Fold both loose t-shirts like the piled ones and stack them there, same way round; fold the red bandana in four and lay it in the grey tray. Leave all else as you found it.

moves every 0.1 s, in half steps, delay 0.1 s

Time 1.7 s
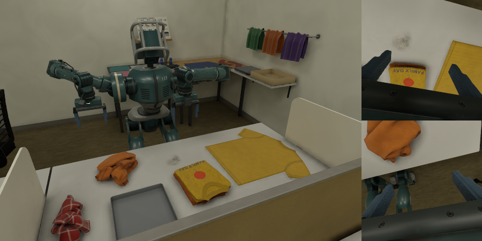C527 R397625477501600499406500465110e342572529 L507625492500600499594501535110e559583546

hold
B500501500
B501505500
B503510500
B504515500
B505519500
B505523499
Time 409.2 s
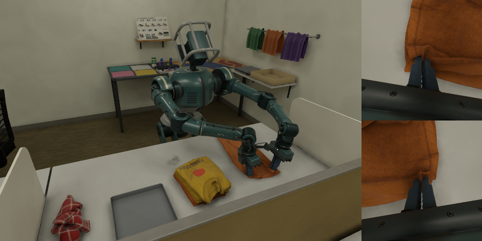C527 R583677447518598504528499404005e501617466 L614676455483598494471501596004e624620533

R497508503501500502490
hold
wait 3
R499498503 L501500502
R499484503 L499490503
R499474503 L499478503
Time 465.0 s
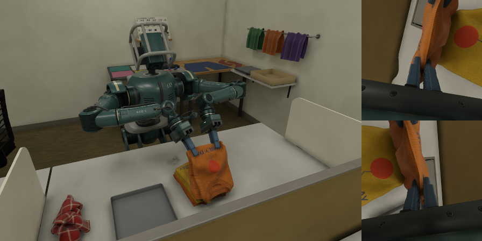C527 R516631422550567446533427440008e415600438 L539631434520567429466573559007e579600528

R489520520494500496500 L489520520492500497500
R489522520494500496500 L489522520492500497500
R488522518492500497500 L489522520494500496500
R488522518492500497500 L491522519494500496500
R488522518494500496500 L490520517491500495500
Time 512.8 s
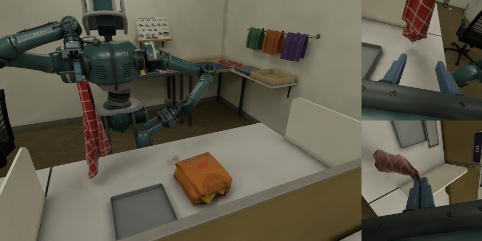C527 R410562442520582446528442423002e329540453 L462626466413537467465501594055e539583549

hold
hold
hold
hold
hold
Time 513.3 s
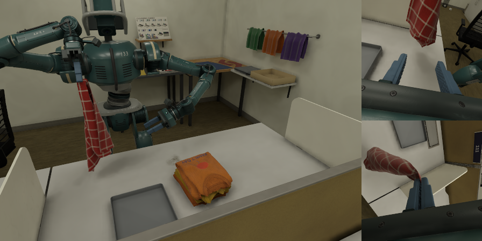C527 R410562442520582446528442423002e329540453 L462626466413537467465501594055e539583549

hold
hold
hold
hold
hold
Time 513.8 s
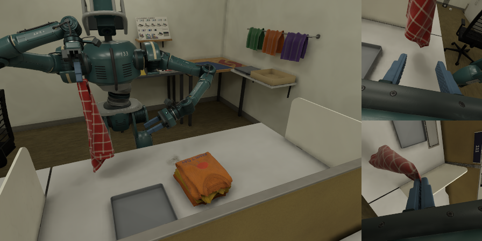C527 R410562442520582446528442423002e329540453 L462626466413537467465501594055e539583549

hold
hold
hold
hold
hold
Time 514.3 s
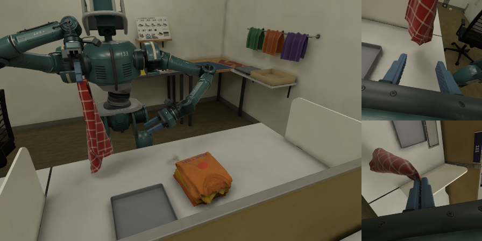C527 R410562442520582446528442423002e329540453 L462626466413537467465501594055e539583549

hold
hold
hold
hold
hold
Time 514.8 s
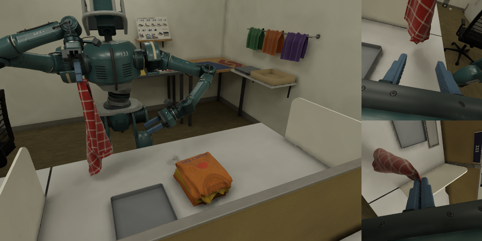C527 R410562442520582446528442423002e329540453 L462626466413537467465501594055e539583549

hold
hold
hold
hold
hold
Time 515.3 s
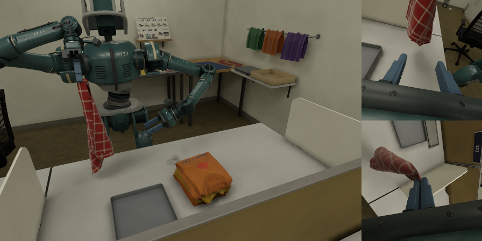C527 R410562442520582446528442423002e329540453 L462626466413537467465501594055e539583549

hold
hold
hold
hold
hold
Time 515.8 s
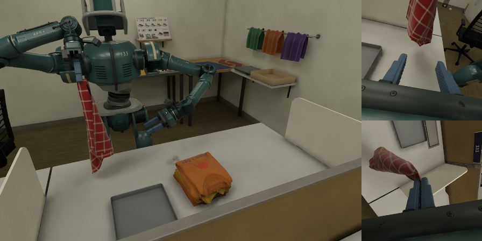C527 R410562442520582446528442423002e329540453 L462626466413537467465501594055e539583549

hold
hold
hold
hold
hold
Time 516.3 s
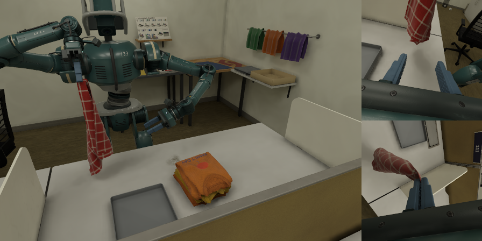C527 R410562442520582446528442423002e329540453 L462626466413537467465501594055e539583549

hold
hold
hold
hold
hold
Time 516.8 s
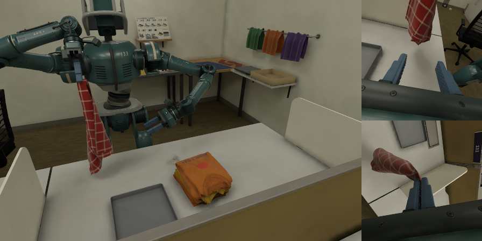C527 R410562442520582446528442423002e329540453 L462626466413537467465501594055e539583549

hold
hold
hold
hold
hold
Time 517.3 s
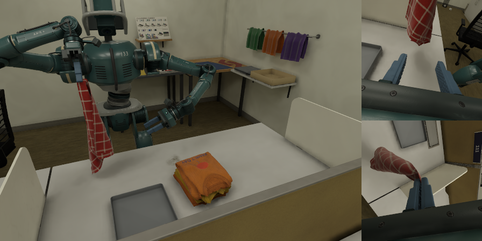C527 R410562442520582446528442423002e329540453 L462626466413537467465501594055e539583549

hold
hold
R500500500500492500500 L499500498500502500500
R500500500500486500500 L497500499502504499500
R503500501500478500500 L493500499
R503500501500474500500 L490500498500504500497
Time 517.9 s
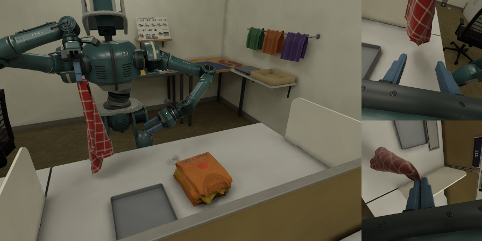C527 R410562442524582448533442425002e328541453 L462626465413538469466500594055e539584549

R503500503500472500500 L490498498500504500497
R503500501503472501500 L492498497500504500500
R503500501502470499500 L493498499500504500500
R503500501500470500500 L492498497500504500500
R503500503500472500500 L490498498500504500500
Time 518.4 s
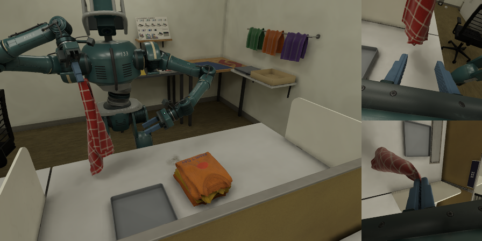C527 R410562442537582456552443437002e322545454 L460625465412538472470500595052e539584546

R505500502500472500500 L490500498500506500500
R505500502500472500500 L493500499500506500497
R503500501500472500500 L492498497
R501502502502470499500 L492498497500504500500
R503500503502470499500 L492498497
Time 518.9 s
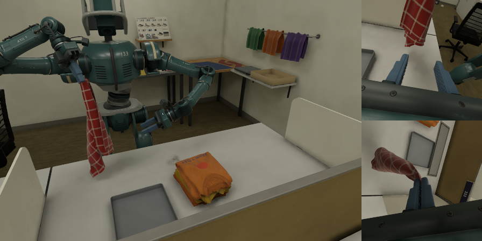C527 R411562443547582467566443452002e319550455 L457625464411538476474500596049e538585543

R503500503500472500500e491508504 L492498497500504500500
R503500503500472500500 L493498499500504500500
R501500502500472500500 L493500499500504500497
R503500501500470500500 L490500498500504500500
R503500503500470500500 L490500498500504500500
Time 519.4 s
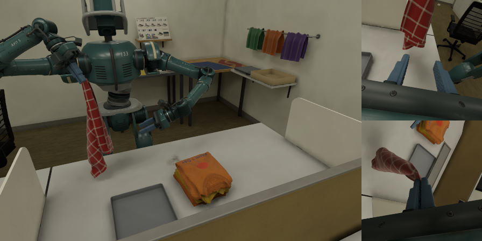C527 R412562443554582480577442472002e316553456 L455625464410538479477500597046e537585541

R503500503502472499500 L492498497500504500500
R503500503502472499500 L493498499500506500500
R503500503500472500500 L492498497
R503500501500472500500 L492500497500504500497
R504500500500470500500 L492500497500504500500
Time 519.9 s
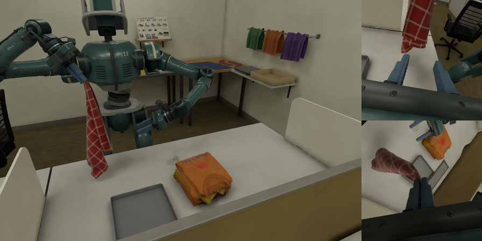C527 R413562444558582496581442492002e317556455 L453624463409538483481500598046e536586538

R505500502500470500500 L493498499500504500500
R503500503500472500500e511498495 L491498500500504500500
R503500501500472500500 L490498498500504500500
R503498501500472500500 L492498497500504500500
R503500501500472500500 L492498497500504500497
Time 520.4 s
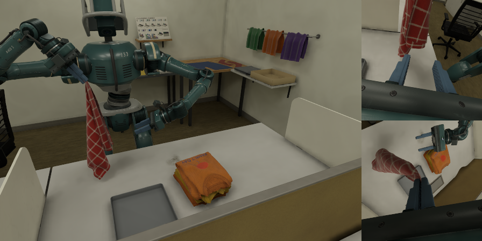C527 R414562444557582511580442515002e320557453 L451624462408538486485500599043e535586535

R503500501500472500500 L492500497500506500500
R501500502500472500500 L492500497
R501500502500472500500 L493498499501504502500
R503500503500470500500 L491498500501504502500
R503500503501470502500 L490498498500504500500
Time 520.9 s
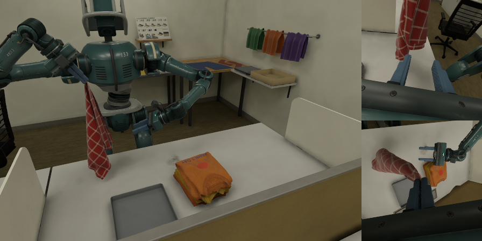C527 R414562445552582525574442535002e326558451 L449624462408537490489500599040e534587532

R503500501501472502500 L492500497500504500500
R503500501500472500500 L493500499502504499497
R503500501500472500500 L493498499502504499500
R503500503500472500500e523498492 L490498498500504500500
R503498503500472500500 L490500498500504500500
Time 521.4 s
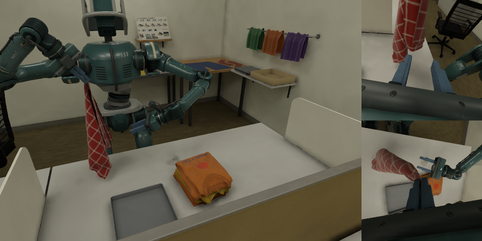C527 R415562445543582538562442553002e333559448 L446623461408538494493499600037e532587529

R503500501500472500500 L492500497500506500500
R503500501500472500500 L492500497
R503500501500470500500 L492496497500504500497
R503498501500470500500 L491498500500504500500
R503500501500472500500 L493500499500504500500
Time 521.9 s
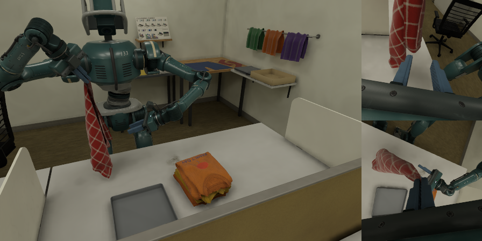C527 R416562446531582548545442568002e341559445 L444623461407538498497499600034e531587526

R503500501501478502500 L492500497500504500500
R503500501501484502500
R501500502500490500500 L497498499
R500500500e496492502
Re496494502
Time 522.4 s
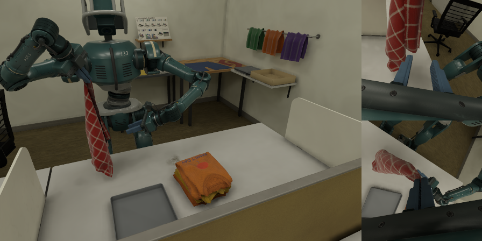C527 R416562446523582553534442574002e347558444 L443623460407538500500499600034e529587524

hold
hold
hold
hold
hold
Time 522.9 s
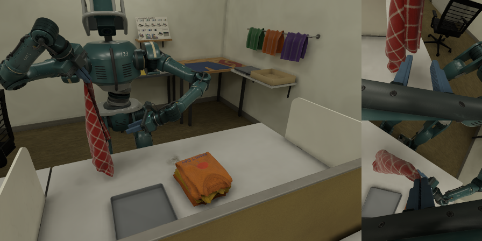C527 R416562446523582553534442574002e347557444 L443623460407538500500499600034e530587524

R500500500
hold
hold
hold
hold
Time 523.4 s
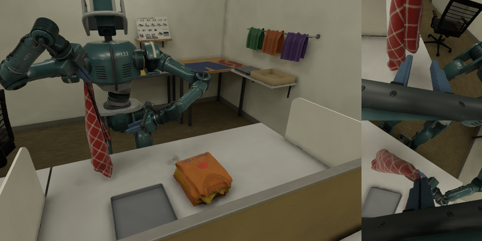C527 R416562446523582553534442574002e347557444 L443623460407538500500499600034e530587524

hold
L494502501
L485506500
L476508500
L469508499
L467510499
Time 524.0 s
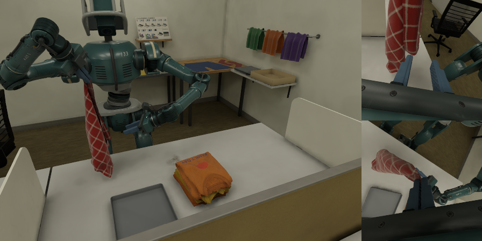C527 R416562446523582553534442574002e347557445 L439624460407538500500499600034e529588523

L467512499
L467510499
L469510499e487500482
L473508499
L481506497
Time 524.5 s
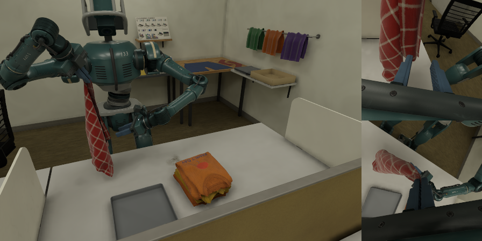C527 R416562446523582553534442574002e347557444 L430627460407537500500499600034e525590519

L489504500
hold
hold
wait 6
L496502500
L491504500
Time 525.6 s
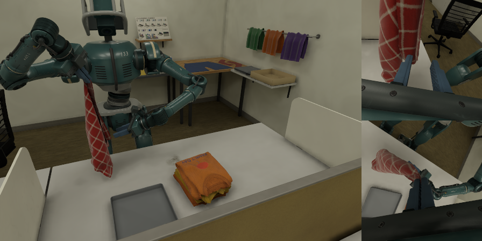C527 R416562446523582553534442574002e347557444 L428627460407538500500499600034e524590518

L486506502
L483508501
L481508502
L480508500
L480508500
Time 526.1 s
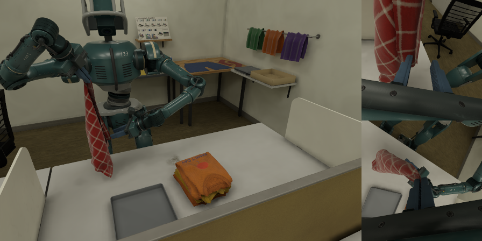C527 R416562446523582553534442574002e347557444 L424629460407537500500499600034e523592516

L482508499
L485506500
L489506500
hold
hold
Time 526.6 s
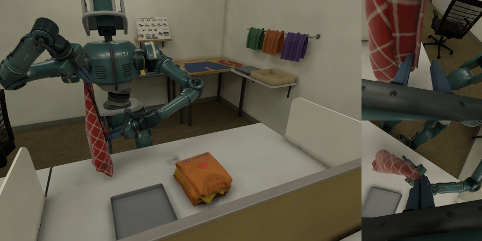C527 R416562446523582553534442574002e347557444 L420631460407537500500499600034e520593514

hold
L499500498500500500494
L497500499500500500489
L497500499
L497500499500500500494
L497502497
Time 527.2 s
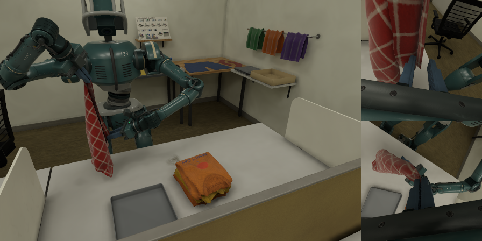C527 R416562446523582553534442574002e347557444 L420631460407537500500499600023e520593514

L496502495500500500494
L498500495
L499500494500502500496
L499500494
L499500494500500500495
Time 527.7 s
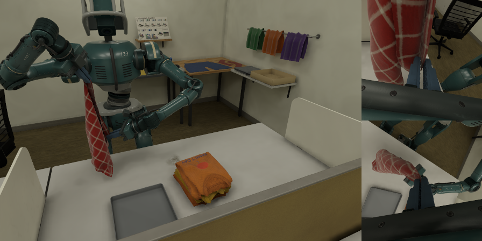C527 R416562446523582553534442574002e347557444 L419631459407537500500499600007e519594513

L501500493
L501500493
hold
hold
hold
